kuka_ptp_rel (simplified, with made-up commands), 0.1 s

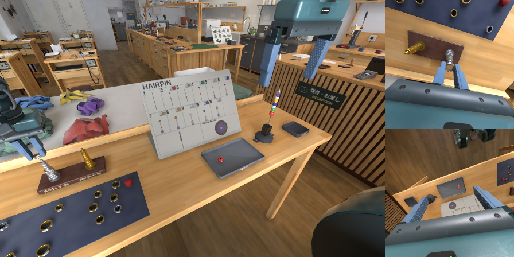R joints -6 128 33 102 -47 102 -150, 348 -332 371, 0 0 -100, 0 100 0, 110. L joints 103 31 -112 56 -72 84 -150, 605 283 130, 1 0 -100, -15 99 0, 20. Torso joints 385. Base. Camera 111 -32 476, 76 -29 -59, -36 -93 0

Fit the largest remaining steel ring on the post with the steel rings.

L: PTP_REL {A1 -0.28, A2 0.01, A3 -0.04, A4 0.04, A5 -0.09, A6 -0.30, A7 0.03}
L: GRIP(12.6)
